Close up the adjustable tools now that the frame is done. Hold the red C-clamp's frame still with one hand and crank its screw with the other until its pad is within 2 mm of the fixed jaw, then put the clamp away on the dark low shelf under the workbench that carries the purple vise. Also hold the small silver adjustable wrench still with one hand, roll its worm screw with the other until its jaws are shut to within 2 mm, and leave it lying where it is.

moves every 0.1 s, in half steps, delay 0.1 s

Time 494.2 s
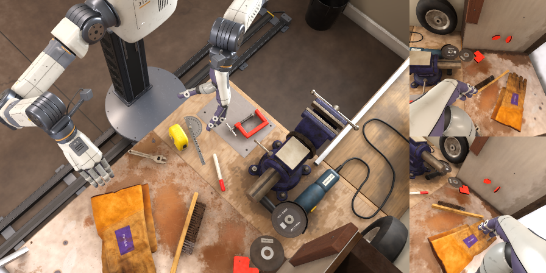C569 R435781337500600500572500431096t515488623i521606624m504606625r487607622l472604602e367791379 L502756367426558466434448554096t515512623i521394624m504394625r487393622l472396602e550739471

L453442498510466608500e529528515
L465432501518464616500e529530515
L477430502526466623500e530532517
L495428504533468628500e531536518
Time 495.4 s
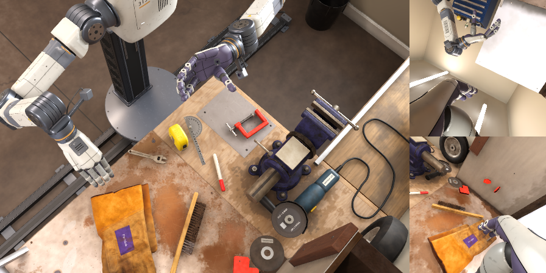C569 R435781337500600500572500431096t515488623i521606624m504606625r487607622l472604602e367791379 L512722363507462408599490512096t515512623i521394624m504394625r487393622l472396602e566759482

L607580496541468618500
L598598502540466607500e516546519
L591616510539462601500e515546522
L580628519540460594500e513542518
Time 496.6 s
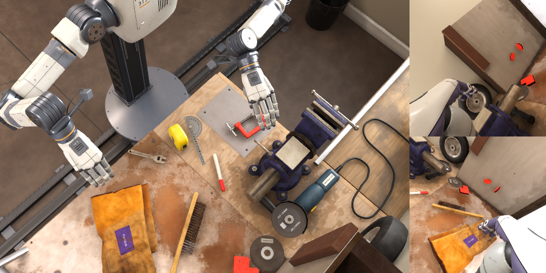C569 R435781337500600500572500431096t515488623i521606624m504606625r487607622l472604602e367791379 L551791381526586456475550583096t515512623i521394624m504394625r487393622l472396602e573783493

L494582571535472532500e502518513
L494570567531474527500e504510513
L494558561528478522500e503508510
L494548552524480517500
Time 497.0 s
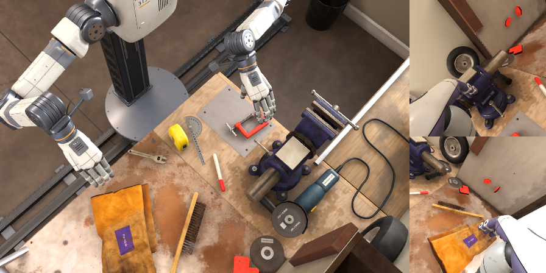C569 R435781337500600500572500431096t515488623i521606624m504606625r487607622l472604602e367791379 L550808396511598481450522584096t515512623i521394624m504394625r487393622l472396602e574787496

L494536543519486513500
L494528534516488510500
L496518524512492506500
L497508512
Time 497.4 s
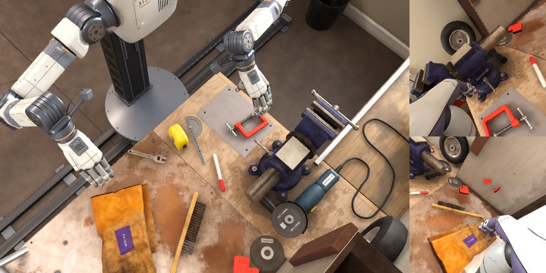C569 R435781337500600500572500431096t515488623i521606624m504606625r487607622l472604602e367791379 L549816405502600495440505580096t515512623i521394624m504394625r487393622l472396602e574789498

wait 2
L500500500
hold
L500502500t500498501i500502501m500502500r500502500l500502501
R523506511503500492500 L506528490501500502500t500496501i500505501m500505500r500505500l500503502
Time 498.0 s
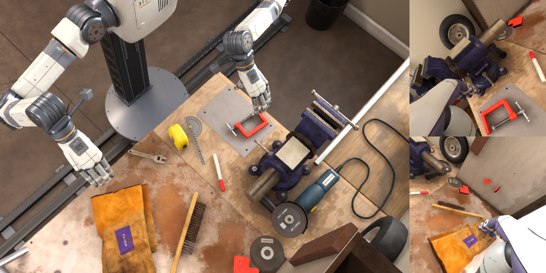C569 R435781337500600500572500431096t515488623i521606624m504606625r487607622l472604602e367791379 L548817407502600498438503579096t515512623i521394624m504394625r487393622l472396602e574790498

R557516526505500482500 L517566474t500496501m500505500r500505500
R583526540507500472500 L525598464t500495501i500502501m500501500l500502501
R593528542508500470500 L528606460t500498500m500502500
R593528542507502468500 L519580471500500500500i500501500
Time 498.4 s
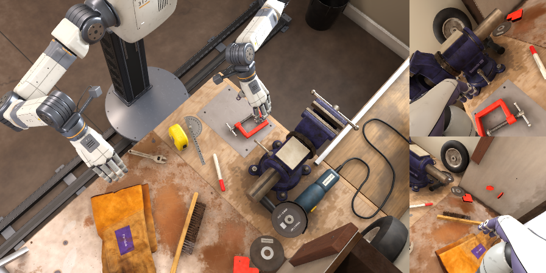C569 R446784342512599503572493431096t515488623i521606624m504606625r487607622l472604602e368795379 L552830403501600499438501579093t515506625i521399626m504398625r488398622l472399604e573795497

R591526543507502468500 L508540485
R590528545509500467500
R590528544509500469500
R591528543508500470500
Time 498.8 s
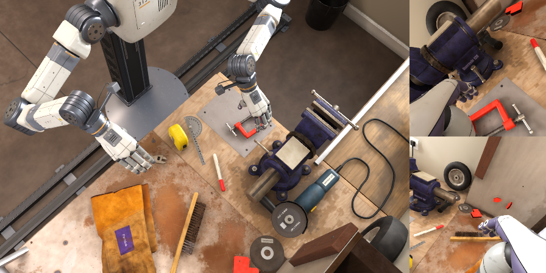C569 R465789351532594508569482430096t515488623i521606624m504606625r487607622l472604602e373803379 L553838400501600499438501579091t515506624i521400625m504400625r488399622l472400604e571800496

R591528541508502470500
R591528541508500470500
R590530544508500470500
R591530543507500468500
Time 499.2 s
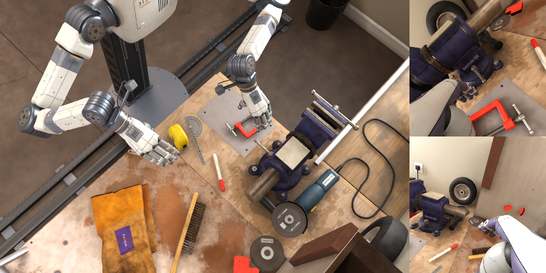C569 R483794359550586512564473428096t515488623i521606624m504606625r487607622l472604602e380813380 L553838400501600499438502579091t515506624i521400625m504400625r488399622l472400604e571800496

R594530544507502468500
R594530544507502468500
R592530544508502470500
R590530544508500470500e576582552
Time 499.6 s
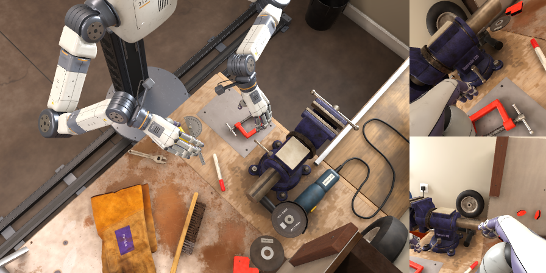C569 R499799366565575515558464427096t515488623i521606624m504606625r487607622l472604602e391826384 L553838400501600499438502579091t515506624i521400625m504400625r488399622l472400604e571800496

R589530542508500470500e577578563
R568524532505500478500e558558552
R535512517e528526526 L500500500
Re506508508
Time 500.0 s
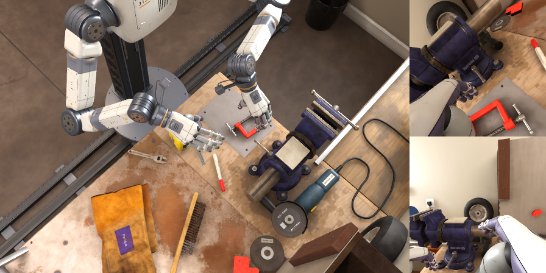C569 R516803374577561518551458425096t515488623i521606624m504606625r487607622l472604602e404840394 L553837400501600499438502579091t515506624i521400625m504400625r488399622l472400604e571799496

hold
R497500499502500499500
L496508497t500497501i500501500r500503500l500502501
R502500499 L487536486t500492501i500503500m500502500e491510486
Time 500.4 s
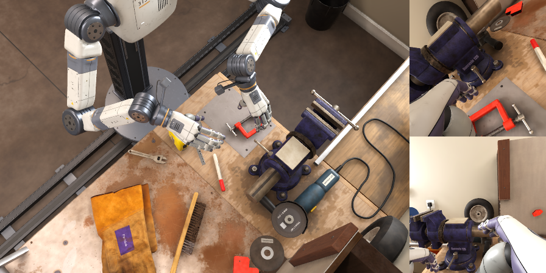C569 R517804374578560518550458425096t515488623i521606624m504606625r487607622l472604602e405841395 L553837400501600499438502579091t515506624i521400625m504400625r488399622l472400604e571799496

L478560477t500497500m500501500r500504500l500501500
L479570475t500483501i500508501m500505500l500502501
L490560480t500499500i500501500m500501500l500501501
L497546490t500505499m500502500
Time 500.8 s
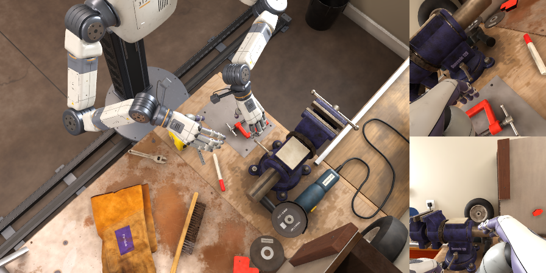C569 R517804374578560518550458425096t515488623i521606624m504606625r487607622l472604602e406841395 L550848396501600499438501579074t515494626i521406626m504403625r488403622l472402605e568803493

L503530496
L502514499
hold
Lt499501500
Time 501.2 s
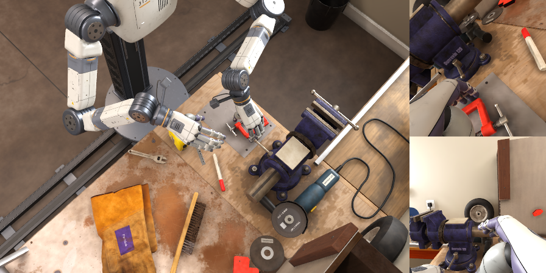C569 R517804374578560518550458425096t515488623i521606624m504606625r487607622l472604602e406841395 L550853395501600499438502579083t516502624i521404626m504404625r488403622l472402606e567806493

Lt499494500i500504500m500505500r500505500l501504502
L498504501
Lt500494500i500504500m500505500r500505500
Lt500493500i500504500m500505500r500505500l500503501
Li500504500m500505500r500505500l500503501
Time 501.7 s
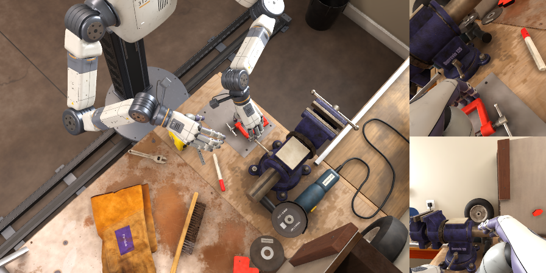C569 R517804374578560518550458425096t515488623i521606624m504606625r487607622l472604602e406841395 L550853395501600499438501579077t515500624i521408626m504408625r488408622l473406608e567806492

Lt500493500i500504500m500505500r500505500l500506501
Lt500493500i500504500m500505500r500499500l500508501
Lt500493501i500504500m500505501
Lt500498501i500499500m500500501l500505500
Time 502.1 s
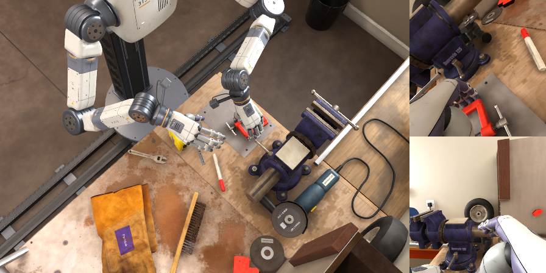C569 R517804374578560518550458425096t515488623i521606624m504606625r487607622l472604602e406841395 L550853395501600499438501579069t515497624i521413625m504413625r488412621l473414609e567806492

Lt501483500i500506500m500503500r500502500l499500500
Lt502464495i500517499m500509499r500504500l500499500
Lt505447486i499527496m500515497r500507500
Lt505447485i499528496m500516497r500507500
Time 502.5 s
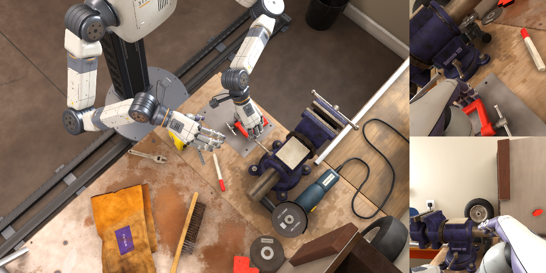C569 R517803374578560518550458425096t515488623i521606624m504606625r487607622l472604602e406841395 L550853395501600499438501579065t515494624i521414626m504413626r488412621l472416609e567806492

Lt505447484i499529495m500517496r500507500l500501500
Li500530495r501507500
Lt504448484l500501500
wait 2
L499488503493500508500
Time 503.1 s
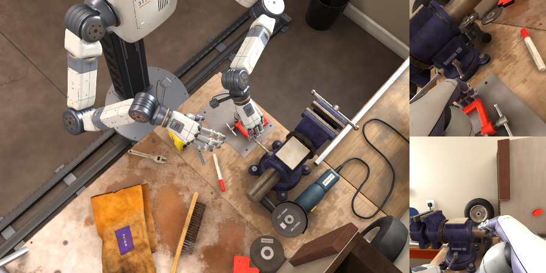C569 R517804374578560518550458425096t515488623i521606624m504606625r487607622l472604602e406841395 L550853395501600499438501579064t515493625i521414625m503413625r488413622l473417609e567806492

L499464507484500519500
L495450513475500527500
L492454520474498530500e520504561
R511506513 L487462524473498531500
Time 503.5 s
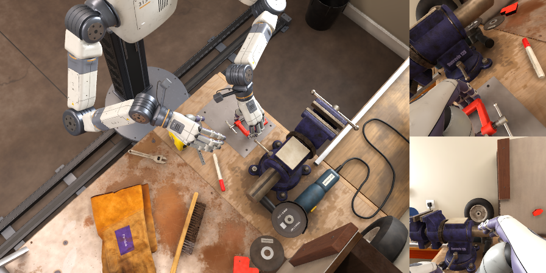C569 R517804374578560519550458425096t515488623i521606624m504606625r487607622l472604602e406841395 L549848395491599490438502579064t516492625i521414625m503413625r488413622l473417609e569807498

R530518526 L489466523474498530500
R544526537 L490470525474500530500
R551528542 L492472526474500530500
R549526543 L493474528473500531500
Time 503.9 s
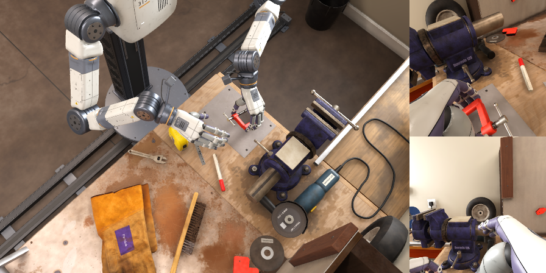C569 R520806377578560519550458425096t515488623i521606624m504606625r487607622l472604602e410844398 L546842399474593476437502578064t516492625i521414625m503413625r488413622l473417609e571809510

R549526541 L491476528473498531500t502448484m501518497
R548526539 L494478529474498530500
R549528541501500502500 L494482529474500530500
R549528541 L498494523482500522500e496508551
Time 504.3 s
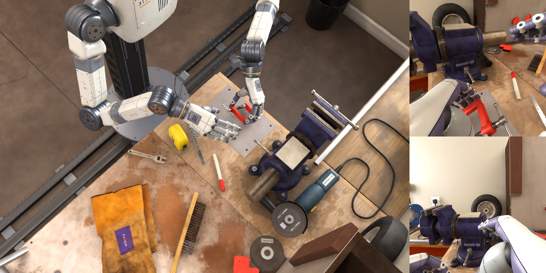C569 R530811385578560518550458425096t515488623i521606624m504606625r487607622l472604602e418848404 L544837403456580460436503577064t515492625i521414625m504413625r488412622l473417609e571814523

R549526541 L497510512490500511500e495508527
R534520530 L499514503e497504508
R518512514 Le498504501
L500504500
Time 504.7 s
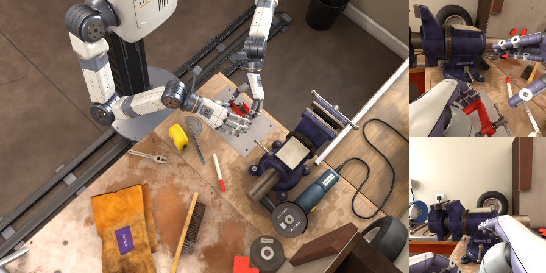C569 R540816393577560519551458424096t515488623i521606624m504606625r487607622l472604602e426851410 L543837407446569452436503576064t514492624i521414625m504413625r488412622l473417609e570815530

hold
hold
R511512508
R519524516
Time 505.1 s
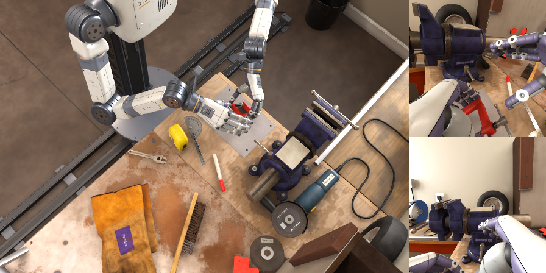C569 R540817393578560519551459424096t515488623i521606624m504606625r487607622l472604602e426851411 L543837406447570452436503576064t514492624i521414625m504413625r488412622l473417609e570815530

R523530520
R519526513
R513524496
R506524475
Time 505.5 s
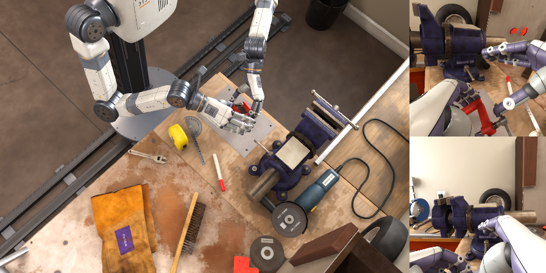C569 R544821396577560519551459424096t515488623i521606624m504606625r487607622l472604602e428853415 L543837407447570452436503576064t515492624i521414625m504413625r488412622l473417609e570815530

R492526469
R481530474
R470530492
R466524507
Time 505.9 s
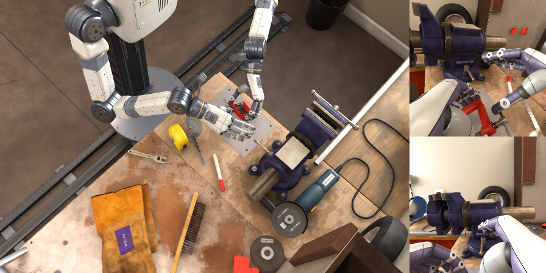C569 R543826391577560519551459424096t517488623i521606624m504606625r487607622l472604602e424852413 L543837406447570452436503576064t515492625i521414625m504413625r488412622l473417609e570815530

R467514524t498499500
R473502535e473506517
R486488540t499498499e492506515
R498478538t500497499e511506515
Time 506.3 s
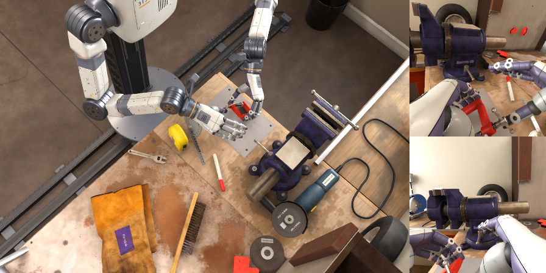C569 R537829395578560519550458424096t514490624i521606624m504606625r487607622l472604602e417854417 L543837407447570452436503576064t514493624i521414625m504413625r488412622l473417609e570815530

R516472530e534504510
R527468518e546500503
R535472499t502499500e548494488
R535482485e537486471
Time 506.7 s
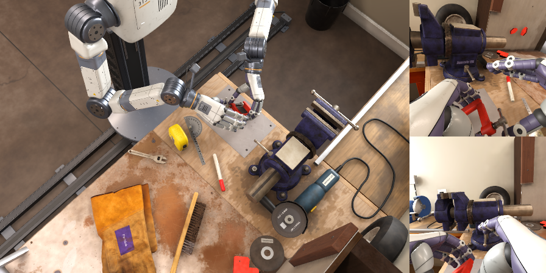C569 R539825400578560519550458424096t513486622i521606624m504606625r487607622l472604602e421855418 L543837407447570452436503576064t515492624i521414625m504413625r488412622l473417609e570815530

R531494472t503502501
R522506463t502503501
R508518461t501504501
R494526465
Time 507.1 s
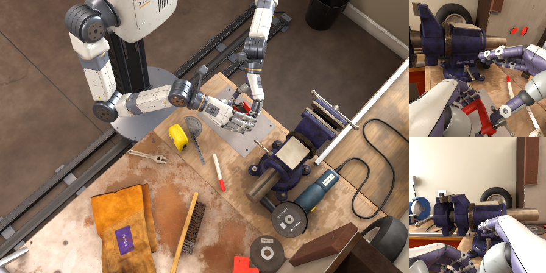C569 R545823396577560519551459424096t516485622i521606624m504606625r487607622l472604602e427852413 L543837407447570452436503576064t515492625i521414625m504413625r488412622l473417609e570815530

R480532476500500500500t499503501
R472530491t498501501
R464524508
R467514523t497500499
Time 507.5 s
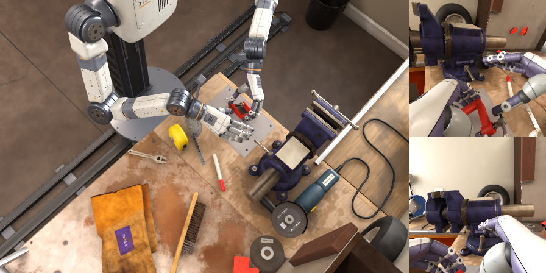C569 R542828391577560519551459424096t517489624i521606624m504606625r487607622l472604602e421852412 L543837406447570452436503576064t514492624i521414625m504413625r488412622l473417609e570815530

R473502535t497499499
R484490541t498497499
R500478538
R515470531t501496499
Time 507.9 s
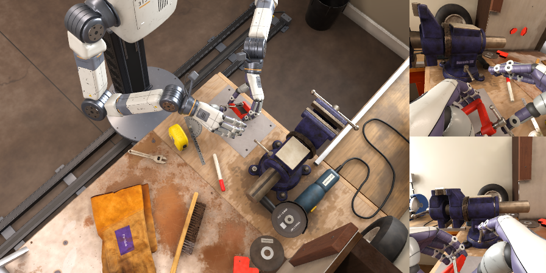C569 R537829397578560519550459424096t513490623i521606624m504606625r487607622l472604602e416854417 L543837407447570452436503576064t514492624i521414625m504413625r488412622l473417609e570815530

R527468516t502497499e543498493
R535472503t503498499e541490474
R535482485t503500500e535484466
R531492472t503501501
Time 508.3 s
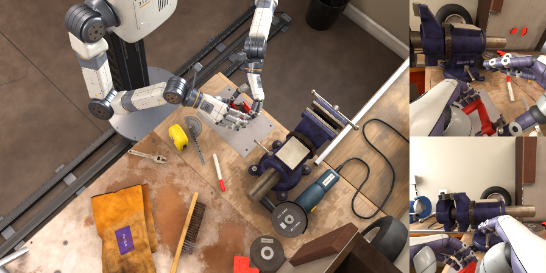C569 R541824401577560519551459424096t513486622i521606624m504606625r487607622l472604602e423854416 L543837407446570452436503576064t515492625i521414625m504413625r488412622l473417609e570815530

R521508461t502502501
R510518460t501503501
R493526468t499504501
R481530478t498504501
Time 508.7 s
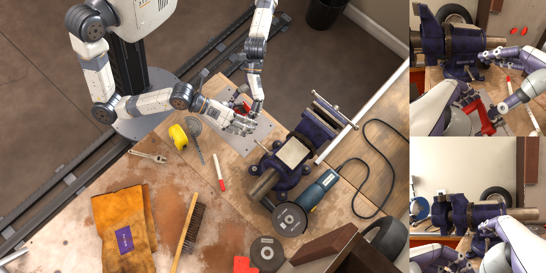C569 R545824394577560519551459424096t518486622i521606624m504606625r487607622l472604602e426851411 L543837406447570452436503576064t515492625i521414625m504413625r488412622l473417609e570815530

R470532492 Lr499507500
R466526507t497502500
R467514524
R473502535
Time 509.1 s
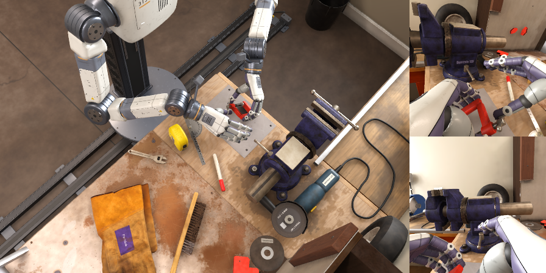C569 R541830392577560519551459424096t517491624i521606624m504606625r487607622l472604602e419852411 L543837406447570452436503576064t515492625i521414625m504413625r487412622l473417609e570815530

R486488540t499498499
R498478538
R515472531
R527470518t502500500
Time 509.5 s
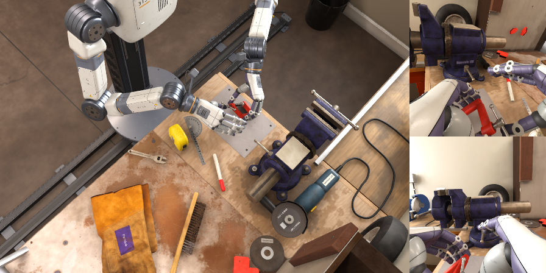C569 R537829399577560519551459424096t513492623i521606624m504606625r487607622l472604602e417854416 L543837407447570452436503577064t515492624i521414625m504413625r487412622l473417609e570815530

R536472501
R536478487t504502501
R524488486
hold
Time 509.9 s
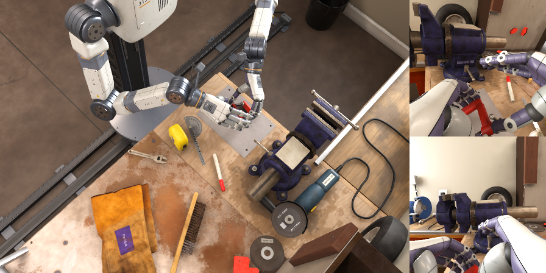C569 R543824400577560519551459424096t515490623i521606624m504606625r487607622l472604602e425853415 L543837407446570452436503576064t515492625i521414625m504413625r487412622l473417609e570815530

hold
Rt500501500
hold
R503504492
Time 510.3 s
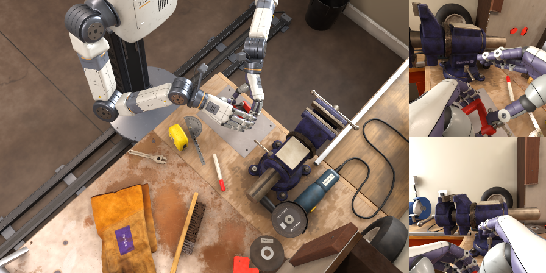C569 R544823399577560519551459424096t517491623i521606624m504606625r487607622l472604602e427853415 L543837407447570452436503576064t515492625i521414625m504413625r487412622l473417609e570815530

R510508475
R510514464t499501500
R502522463
R486528471
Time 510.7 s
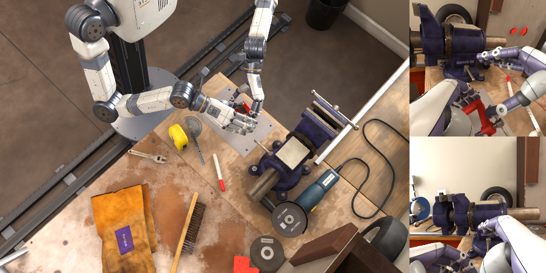C569 R546824396577560519551459424096t517491623i521606624m504606625r487607622l472604602e427852413 L543837407447570452436503576064t515492625i521414625m504413625r487412622l473417609e570815530

R474532483t498501500
R467526500
R464520517e456506510
R470508530
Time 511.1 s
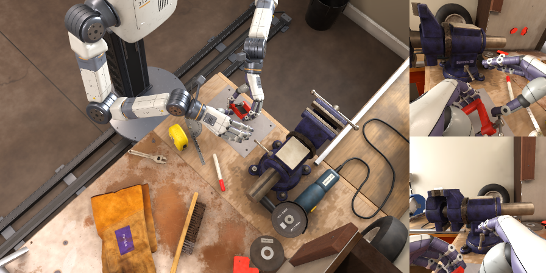C569 R542830392577560519551459424096t516493623i521606624m504606625r487607622l472604602e420852412 L543837406447570452436503576064t515492625i521414625m504413625r487412622l473417609e570815530

R479496539
R492484539
R507474537
R520470524
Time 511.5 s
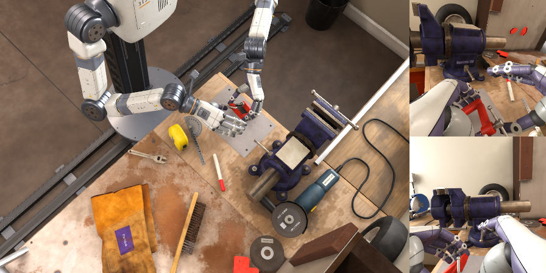C569 R538830398578560519551459424096t514494623i521606624m504606625r487607622l472604602e416854416 L543837407447570452436503577064t515493624i521414625m504413625r487412622l473417609e570815530

R531468509t503499500
R536476492
R535486476t504501501
R527500465
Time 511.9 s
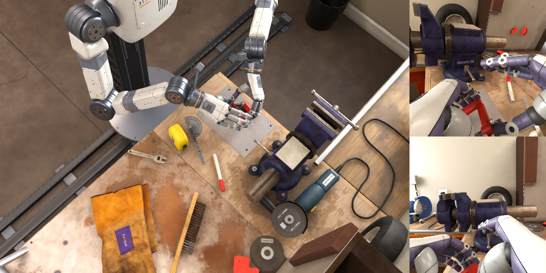C569 R542824401577560519551459424096t515491623i521606624m504606625r487607622l472604602e424853416 L544837407446570452436503576064t515492625i521414625m504413625r487412622l473417609e570815530

R514512460
R504514467
R499510480t499502500
hold
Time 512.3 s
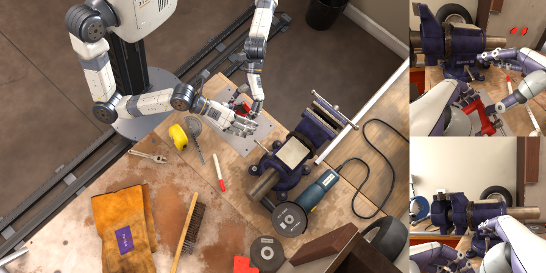C569 R546825394577560519551459424096t518491623i521606624m504606625r487607622l472604602e426852412 L543837406447570452436503576064t515492625i521414625m504413625r487412622l473417609e570815530

Rt498501500
Rt498500500
Rt497500500
hold
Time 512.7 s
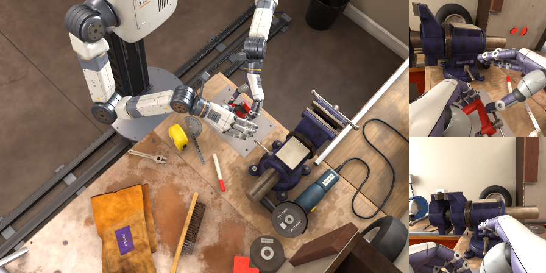C569 R546826393577560519551459424096t517492623i521606624m504606625r487607622l472604602e426852412 L543837407447570452436503576064t515492625i521414625m504413625r487412622l473417609e570815530

hold
hold
hold
hold
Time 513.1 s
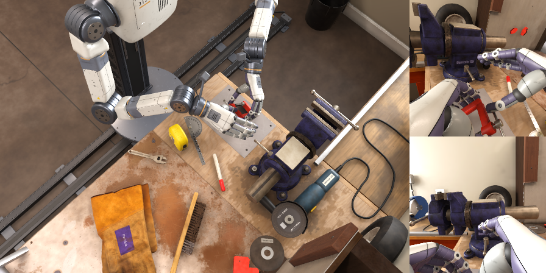C569 R546826393577560519551459424096t515492623i521606624m504606625r487607622l472604602e426852412 L543837407447570452436503576064t515492624i521414625m504413625r487412622l473417609e570815530

hold
Lt502449484m501518497r501507500
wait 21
Rt500501500
hold
hold
hold
Rt499497500
Rt499496500
Rt499496499
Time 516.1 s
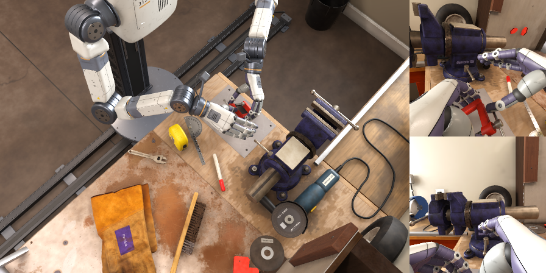C569 R546826393577560519551459424096t516491623i521606624m504606625r487607622l472604602e426852412 L543837407447570452435503576064t515493624i521414625m504413625r488412622l473417609e570815530

hold
Rt500499499
Rt499500500
Rt499501500
Rt499502500
Rt500503500
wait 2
Rt499500501
